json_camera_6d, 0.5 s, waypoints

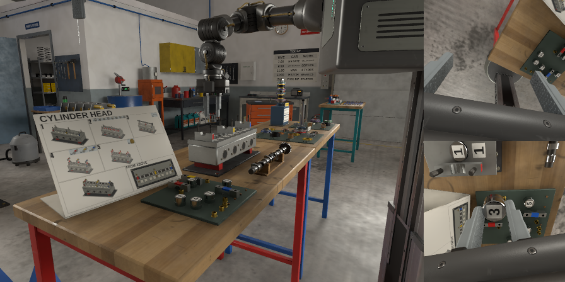R 1 -99 995, -1 98 20, 94 8 -34, 31. L -260 -225 448, 0 98 21, 28 -20 94, 110. Base. Camera 343, 0 -98 -21
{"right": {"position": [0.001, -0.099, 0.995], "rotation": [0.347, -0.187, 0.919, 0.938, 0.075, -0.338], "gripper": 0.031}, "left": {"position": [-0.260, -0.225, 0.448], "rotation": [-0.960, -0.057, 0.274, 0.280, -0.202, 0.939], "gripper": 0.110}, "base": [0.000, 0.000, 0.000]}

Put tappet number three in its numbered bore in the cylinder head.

{"right": {"position": [0.022, -0.117, 1.116], "rotation": [0.362, -0.199, 0.910, 0.932, 0.078, -0.354], "gripper": 0.000}, "left": {"position": [-0.260, -0.225, 0.448], "rotation": [-0.960, -0.057, 0.274, 0.280, -0.202, 0.939], "gripper": 0.110}, "base": [0.000, 0.000, 0.000]}
